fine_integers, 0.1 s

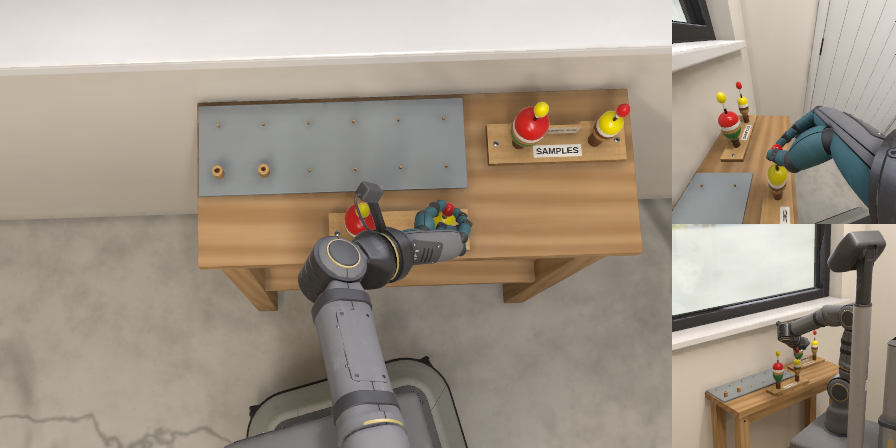R 380 -189 164, 56 -39 -73, -57 -82 0, 2, tips 17 29 104, 13 50 104, 6 38 52. Camera 187 6 1318, 18 -5 -98, -27 -96 -1
37969,-18891,16357,26033,-8186,10298,200,1666,2914,10404,1329,4966,10426,566,3783,5246

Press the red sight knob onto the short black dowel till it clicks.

38097,-18888,16597,26080,-8207,10242,0,1566,4464,9854,1577,3571,9983,563,3783,5231
